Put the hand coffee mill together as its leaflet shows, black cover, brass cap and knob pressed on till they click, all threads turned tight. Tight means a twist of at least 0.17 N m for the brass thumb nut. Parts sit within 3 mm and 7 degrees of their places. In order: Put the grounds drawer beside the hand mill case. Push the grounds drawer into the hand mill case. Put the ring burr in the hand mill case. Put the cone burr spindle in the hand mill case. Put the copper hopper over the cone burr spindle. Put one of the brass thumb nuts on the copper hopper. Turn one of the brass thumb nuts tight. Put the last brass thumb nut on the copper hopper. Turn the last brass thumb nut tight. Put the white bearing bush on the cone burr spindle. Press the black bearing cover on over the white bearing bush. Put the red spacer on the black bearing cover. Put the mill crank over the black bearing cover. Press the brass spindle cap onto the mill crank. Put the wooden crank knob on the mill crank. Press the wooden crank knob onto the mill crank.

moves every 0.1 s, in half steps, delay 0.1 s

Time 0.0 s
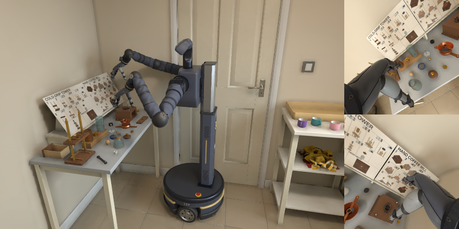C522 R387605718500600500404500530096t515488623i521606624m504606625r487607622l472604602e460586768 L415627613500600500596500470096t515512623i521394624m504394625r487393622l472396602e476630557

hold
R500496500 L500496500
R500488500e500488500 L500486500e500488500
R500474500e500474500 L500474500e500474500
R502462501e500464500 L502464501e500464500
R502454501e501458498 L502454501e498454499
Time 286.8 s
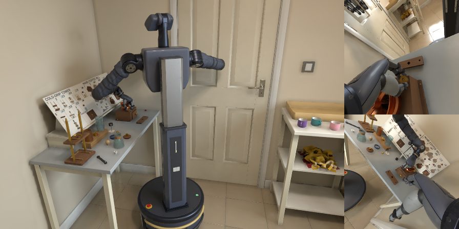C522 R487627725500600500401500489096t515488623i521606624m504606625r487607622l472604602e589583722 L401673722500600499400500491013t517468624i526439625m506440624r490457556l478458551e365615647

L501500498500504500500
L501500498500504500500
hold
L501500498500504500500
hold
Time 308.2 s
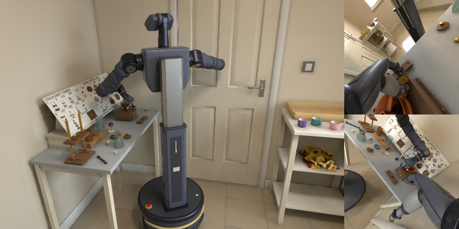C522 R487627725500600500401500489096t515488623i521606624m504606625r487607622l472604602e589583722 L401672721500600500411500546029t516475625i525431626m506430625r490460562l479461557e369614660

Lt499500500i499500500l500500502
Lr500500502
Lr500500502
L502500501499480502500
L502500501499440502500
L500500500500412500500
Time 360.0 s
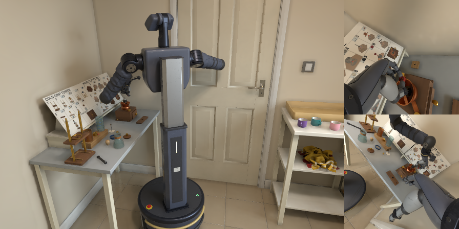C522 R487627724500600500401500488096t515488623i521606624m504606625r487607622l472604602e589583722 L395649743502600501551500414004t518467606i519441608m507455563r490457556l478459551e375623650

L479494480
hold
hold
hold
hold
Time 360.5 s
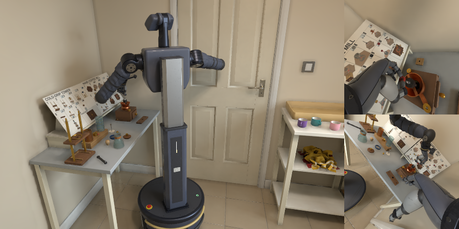C522 R487627724500600500401500488096t515488623i521606624m504606625r487607622l472604602e589583722 L390647738502600501551500414004t518468607i519441608m507455562r490457556l478459551e371621644

L500500500501500498500
hold
hold
hold
L501504498
L499508497499500502500
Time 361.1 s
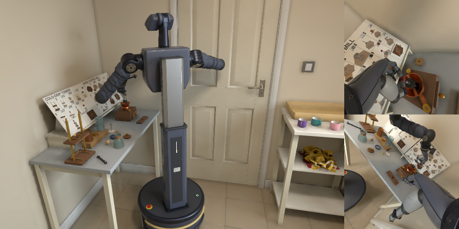C522 R487627724500600500401500488096t515488623i521606624m504606625r487607622l472604602e589583722 L390647738503600501551499414004t518468607i519441608m507455562r490457556l478459551e371621644

L499510497
L499510497
L500510500497500501500
L500510500
L500510500
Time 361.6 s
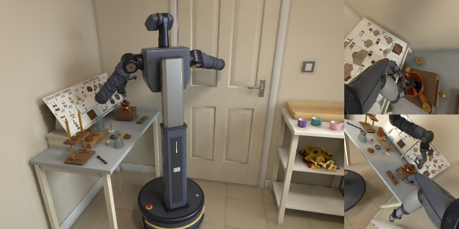C522 R487627724500600500401500488096t515488623i521606624m504606625r487607622l472604602e589583722 L390649737502600500551499414004t518468607i519441608m507455562r490457556l478459551e372621644

L501512498
L501510498e496498495
L500510500
L498510499
L500510500
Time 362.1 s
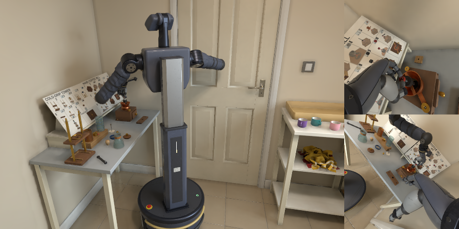C522 R487627724500600500401500488096t515488623i521606624m504606625r487607622l472604602e589583722 L390652737502600500551499414004t518468607i519441608m507455562r490457556l478459551e372621643

L500510500
L500510500
L500510500
L500510500
L500510500
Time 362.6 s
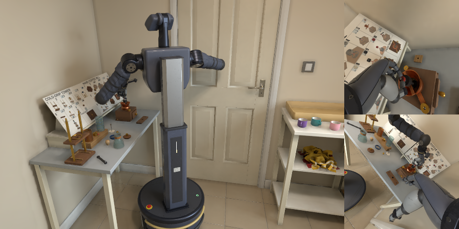C522 R487627724500600500401500488096t515488623i521606624m504606625r487607622l472604602e589583722 L390655737502600500551499414004t518468607i519441608m507455562r490457556l478459551e372622642

L500510500
L501510498
L501510498
hold
hold
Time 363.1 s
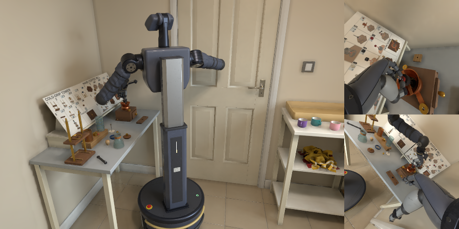C522 R487627724500600500401500488096t515488623i521606624m504606625r487607622l472604602e589583722 L390658737502600500551499414005t518468607i519441608m507455562r490457556l478459551e373623641

L500504500500500500500
hold
L500500500
hold
hold
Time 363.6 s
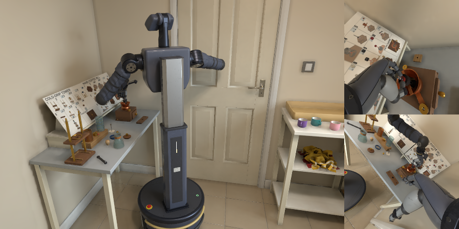C522 R487627724500600500401500488096t515488623i521606624m504606625r487607622l472604602e589583722 L390658737502600500551499414005t518468607i519441608m507455562r490457556l478459551e373623641

hold
Lt501496498i501507496
Lt500499499i500503498
Lt500501500i500499500
Lt500502500i500498500
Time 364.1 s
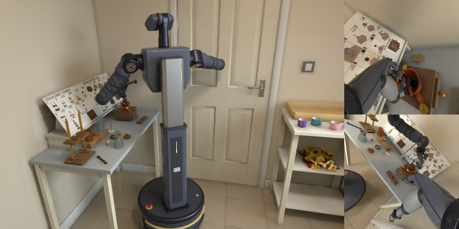C522 R487627724500600500401500488096t515488623i521606624m504606625r487607622l472604602e589583722 L390658737502600500551499414005t518468607i519440608m507455562r490457556l478459551e373623641

Lt500503500i500497500
Lt500505501i500496500
Lt500503500
Lt500501500
L500498500
L497476496500498500500
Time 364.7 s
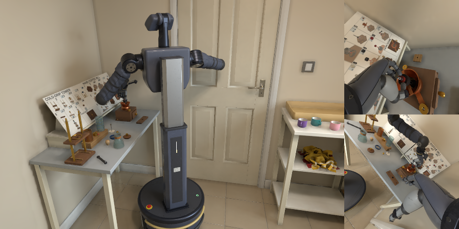C522 R487627724500600500401500488096t515488623i521606624m504606625r487607622l472604602e589583722 L390658737502600500551499414012t518473607i519436608m507455562r490457556l478459551e373623641

L495446493500494500500i499499500m500501502r500501502l500501501
L491434484500482500500m500501506r500502504l500501503
L486438472499472502500r500504505l500501503
L478454461499468502500t499499500m499500506r500501506l501501505
L471476453499466502500m499500506r500500504
